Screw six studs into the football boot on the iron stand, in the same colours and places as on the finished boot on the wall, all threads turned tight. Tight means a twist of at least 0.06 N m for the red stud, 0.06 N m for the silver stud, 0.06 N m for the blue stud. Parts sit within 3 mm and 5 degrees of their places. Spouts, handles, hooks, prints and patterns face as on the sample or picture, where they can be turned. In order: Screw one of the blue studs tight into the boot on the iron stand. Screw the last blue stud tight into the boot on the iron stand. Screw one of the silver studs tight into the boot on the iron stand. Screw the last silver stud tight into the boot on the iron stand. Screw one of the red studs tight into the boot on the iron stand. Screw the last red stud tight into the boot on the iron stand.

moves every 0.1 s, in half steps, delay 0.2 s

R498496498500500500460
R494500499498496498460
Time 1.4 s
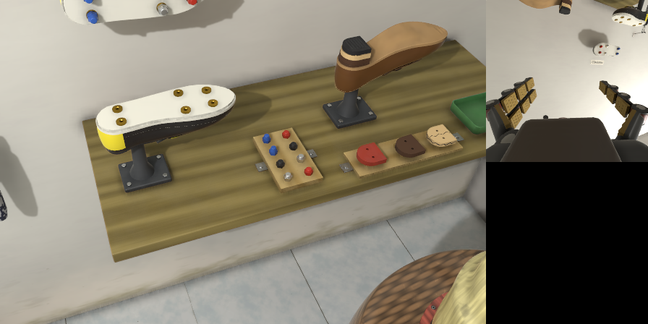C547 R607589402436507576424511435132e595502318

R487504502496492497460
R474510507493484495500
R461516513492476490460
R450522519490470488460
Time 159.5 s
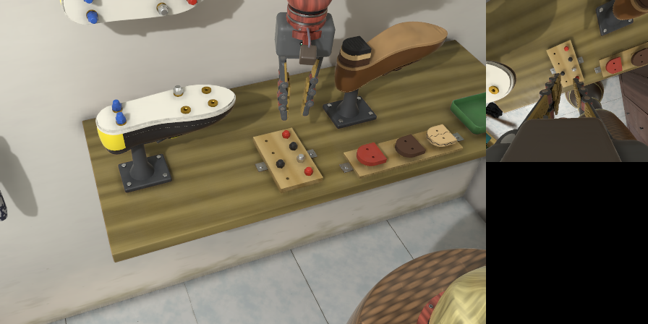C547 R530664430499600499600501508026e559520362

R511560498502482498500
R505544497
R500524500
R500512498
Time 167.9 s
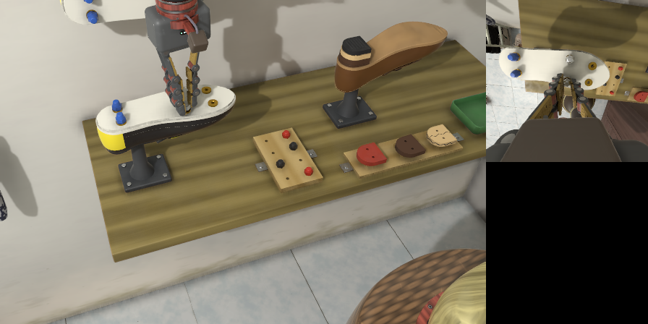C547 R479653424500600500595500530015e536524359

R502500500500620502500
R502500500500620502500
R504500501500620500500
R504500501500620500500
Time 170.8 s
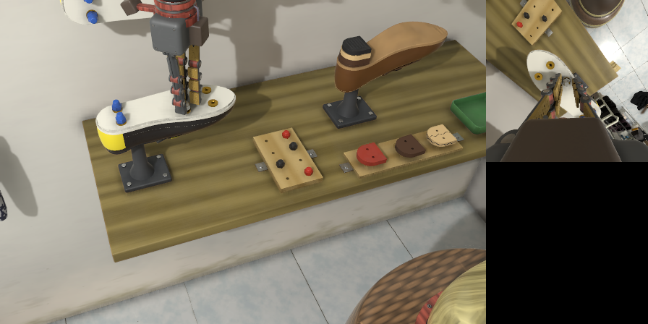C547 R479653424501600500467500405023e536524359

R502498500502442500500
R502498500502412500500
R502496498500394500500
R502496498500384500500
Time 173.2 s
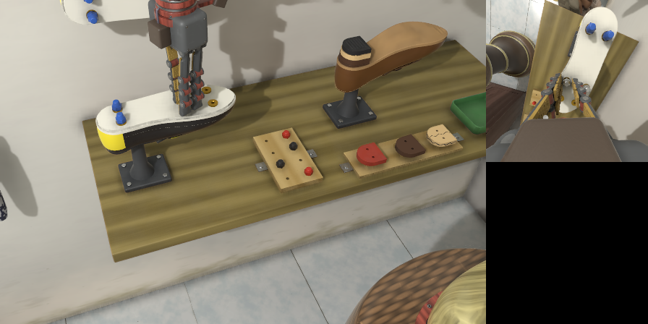C547 R479653424500600499425500566022e537524359

R502498498500426500500
R502498498500458500500
hold
hold
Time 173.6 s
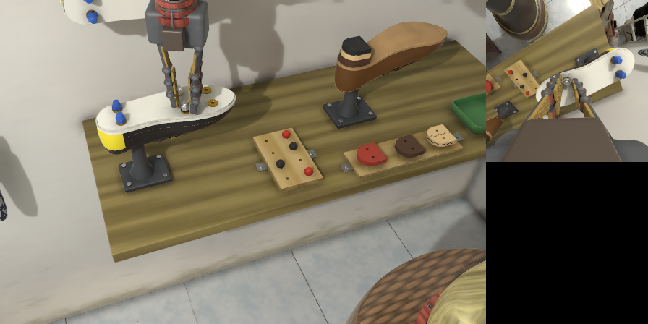C547 R479652424501600499400501504022e536524359

R502496498502500500489
hold
hold
hold
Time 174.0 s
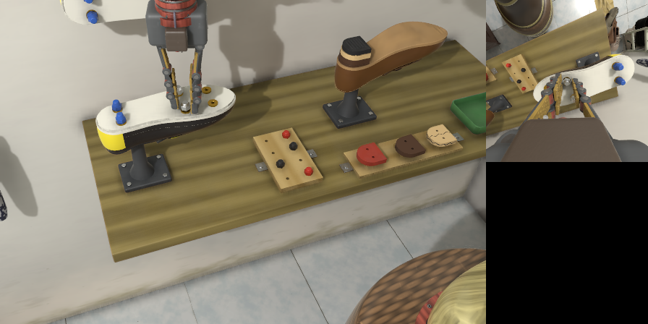C547 R479653424501600500400501496022e536524359

hold
hold
hold
R504496499500518502496
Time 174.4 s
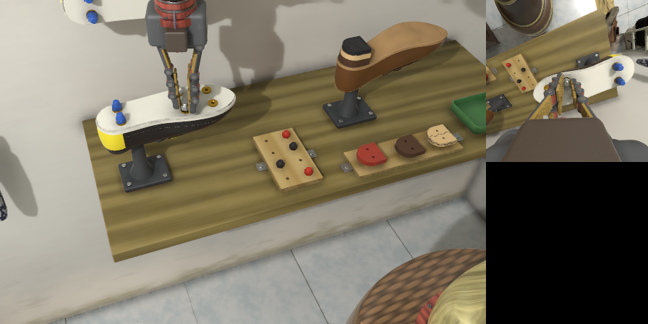C547 R479653424501600500400501496015e536524359

R504496499500544502500
R504496499498576500500
R502496498498600500500
R502496498500612500500
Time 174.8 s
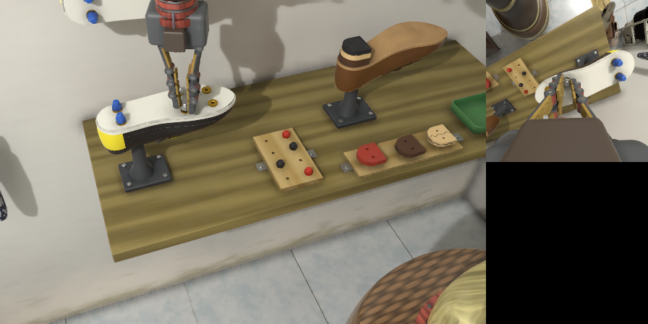C547 R479653424500600500401500510014e537523359

R502496498500616500500
R502496498500618500500
R502496498498618502500
R502496498500618502500
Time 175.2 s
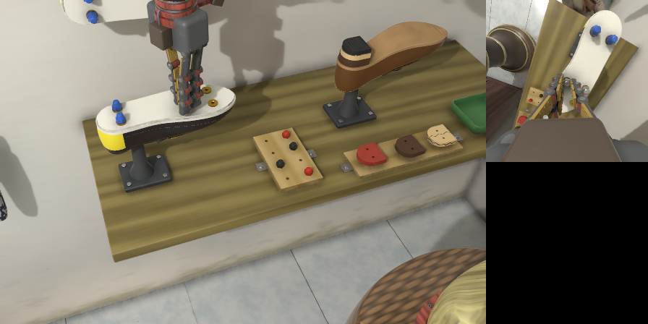C547 R479653424500600500434500575014e537523359

R502496498500618502500
R502496498500618500500
R502496498498618502500
R502496498498618502500
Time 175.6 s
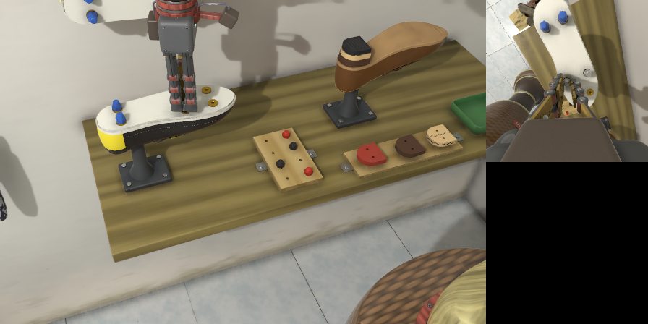C547 R479653424500600500511500599014e537523359

R502496498500620502500
R502496498500620502500
R500496498500618502500
R500496498500618502500
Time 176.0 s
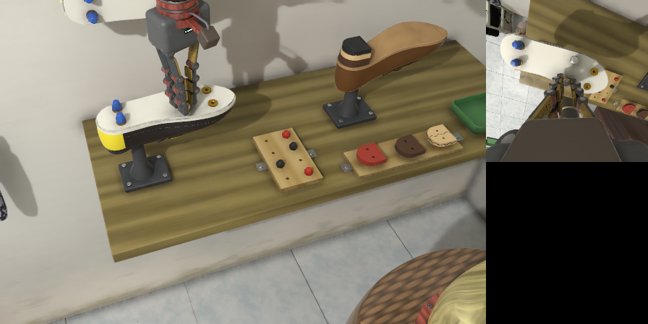C547 R479653424500600500587500549014e537523359

R500496498500618502500
R500496500500618502500
R502496500500618502500
R502496500500618502500
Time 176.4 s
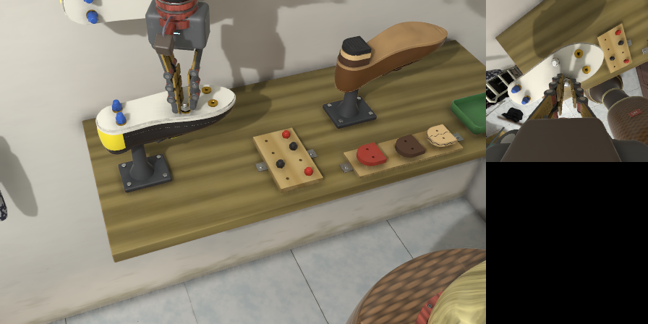C547 R479653424500600501595500469014e536523359

R502496500500618502500
R502496500500618502500
R502496500500618502500
R502496500500606502500
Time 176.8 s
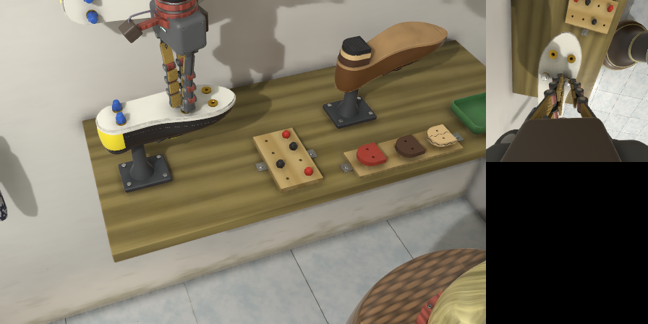C547 R479653424501600500541500409014e536523359

R502496500500588500500
R502496500500558500500
R502496500500526500500
hold
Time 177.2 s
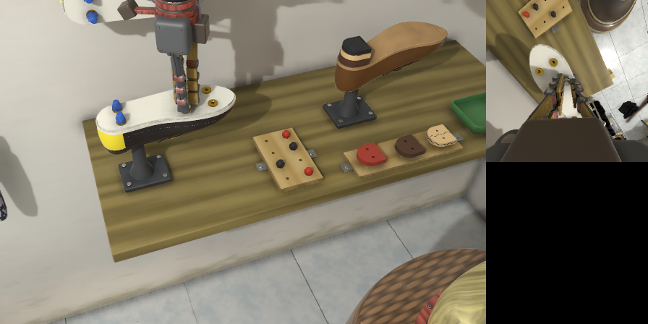C547 R479653424501600500473500404014e536524359

hold
R502496500502500500510
R502496500502500500508
hold
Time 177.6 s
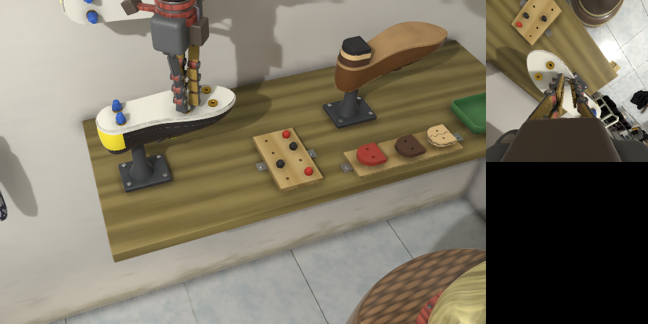C547 R479653424501600500467500406014e536524359

hold
hold
hold
R505496497500494500500
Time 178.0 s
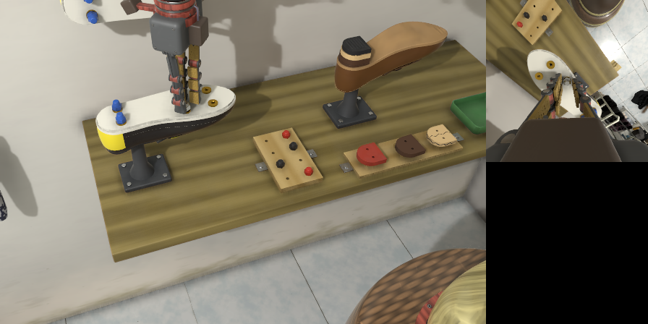C547 R479653424501600500467501406023e536524359

R504496499500470500500
R504496499500440500500
R502496498500412500500
R502496498500392500500
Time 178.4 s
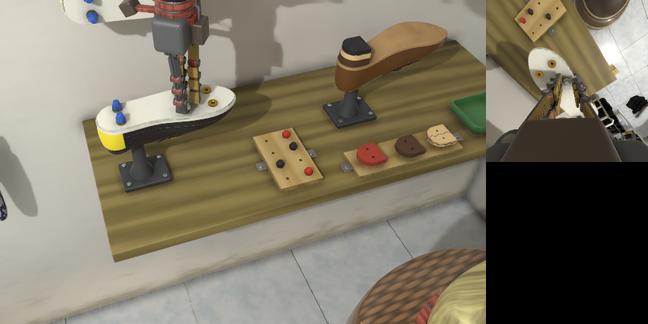C547 R479653424501600500487501401023e536523359

R502498498500384500500
R504498499500382500500
R504496499500382500500
R502496500500382500500
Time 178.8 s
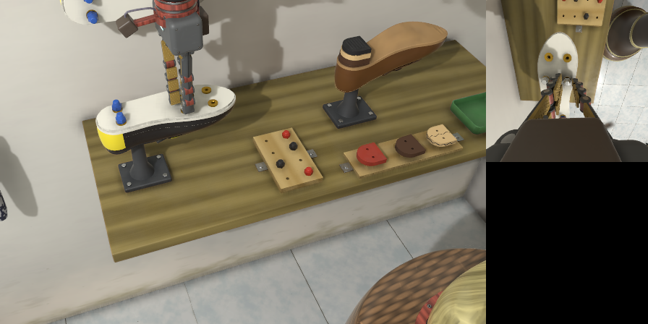C547 R479653424501600500552500415023e536523359

R502496500500382500500
R502498498500382500500
R502496498502382500500
R502496498502382500500
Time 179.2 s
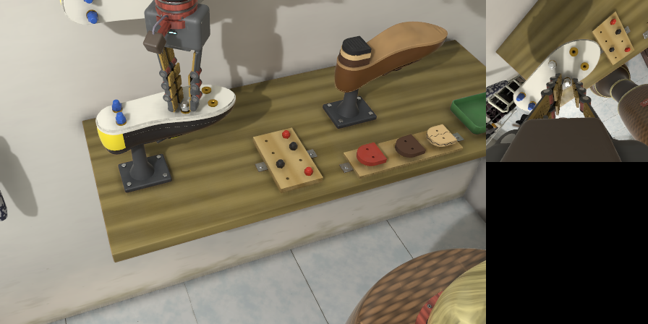C547 R479653424500600500598500481023e536523359

R504496499500382500500
R504496499500382500500
R502496500500382500500
R502496498500382500500
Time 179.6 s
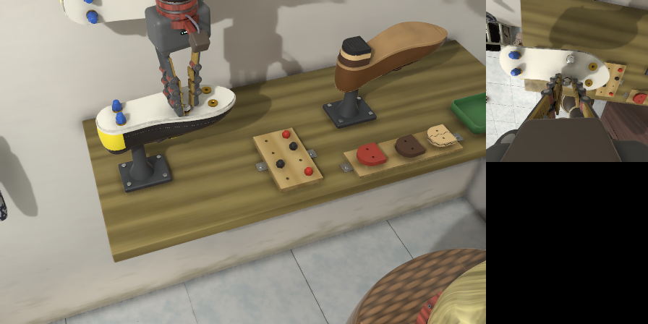C547 R479653424500600500573500568023e537523359

R502498498502382500500
R504496499502382500500
R504496499502382500500
R502496498500382500500
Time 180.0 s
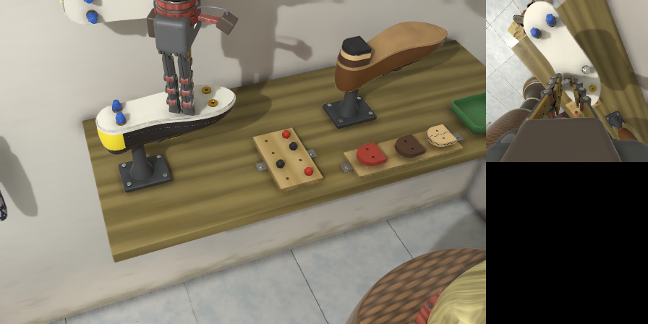C547 R479653424499600500509500600023e537523359

R502498498500382500500
R502496500502382500500
R502496500502382500500
R502496498502386500500
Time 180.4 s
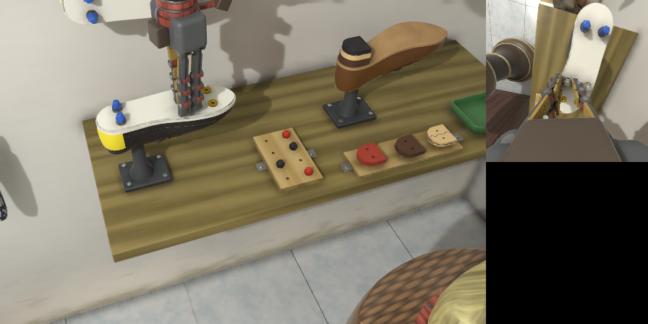C547 R479653424500600499425500566023e537524359

R502496498500402500500
R504496499500426500500
R504496499500458500500
hold
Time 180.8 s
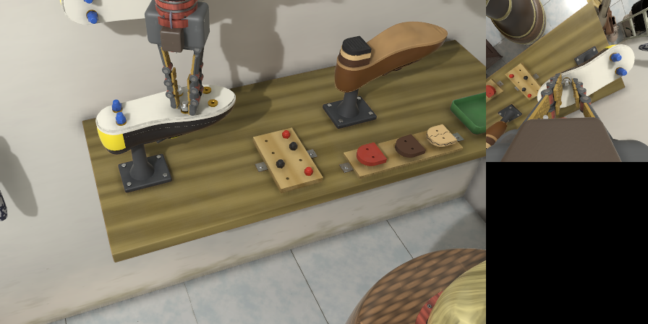C547 R479653424500600499400500509023e537524359

hold
R502496498500500500489
hold
hold
hold
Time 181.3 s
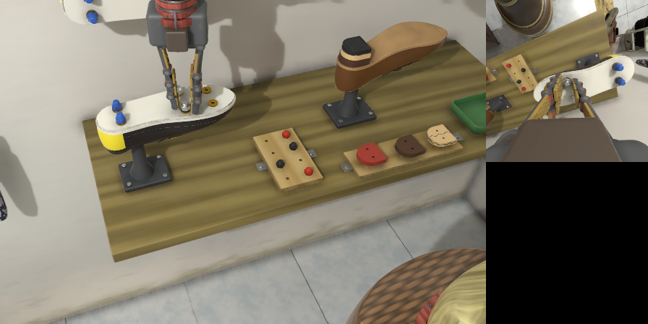C547 R479653424500600499400500496023e537524359

hold
hold
hold
R504496499500500500496
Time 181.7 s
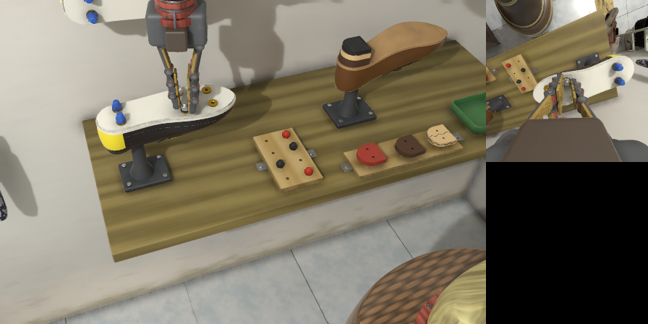C547 R479653424500600499400500496015e536524359

hold
R504496499500518500500
R504496499500544500500
R504498499500576500500
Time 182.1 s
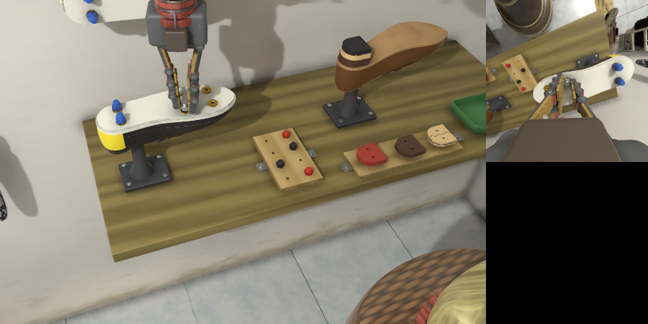C547 R479653424500600499400500497014e537524359

R504498499500600500500
R504498499500614500500
R504498499500618500500
R504498499498618500500
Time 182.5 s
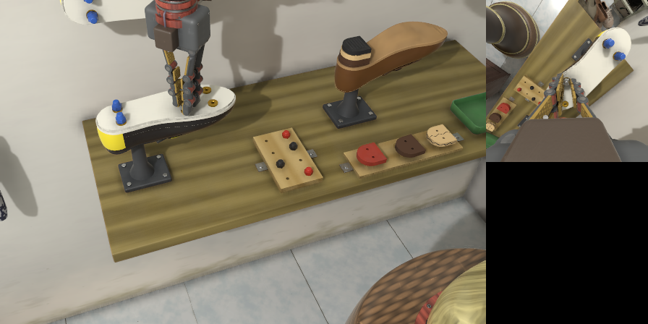C547 R479653424500600500420500560014e537523359

R505498497498618500500
R505498497498618500500
R503498496500618500500
R503498496498618500500
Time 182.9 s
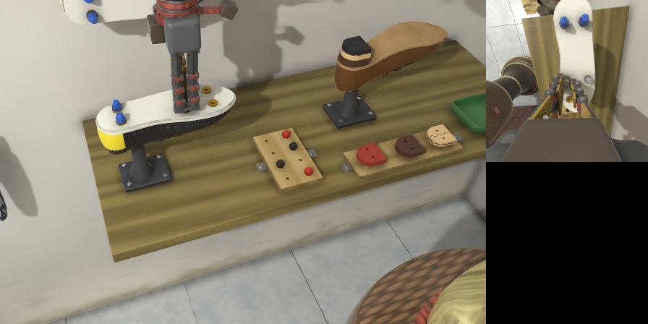C547 R479653424500600500480500598014e537523359

R503498496498618502500
R503498496498618502500
R503498496500618502500
R503498496498618500500
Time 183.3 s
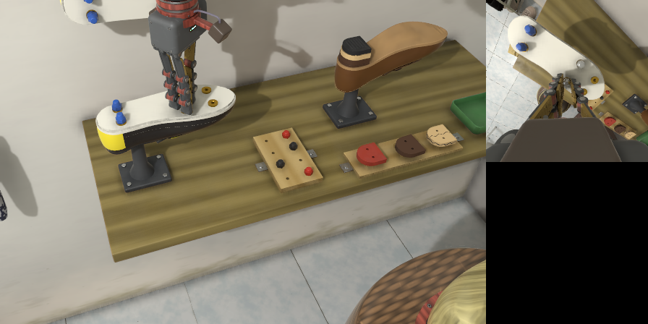C547 R479653424500600500559500581014e537523359

R502498498498618502500
R500498498498618502500
R500498498500620502500
R500498498500620502500
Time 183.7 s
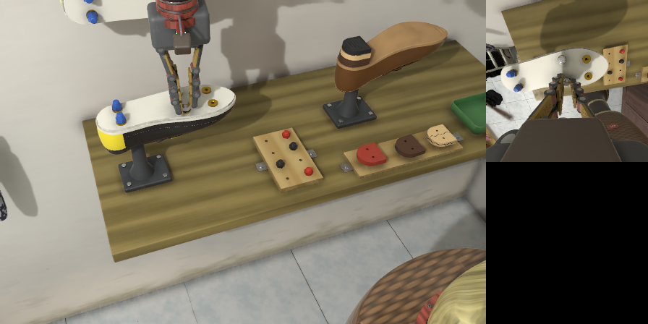C547 R479653424500600500599500510014e537523359

R500498498500618502500
R500498498500618502500
R500498500500618500500
R502498500500618502500
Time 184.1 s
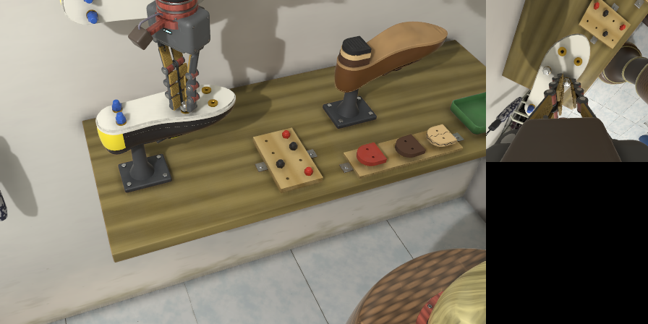C547 R479653424500600500567500426014e537523359

R502498500500618502500
R502498500500606502500
R502496500500588500500
R502496500500558500500
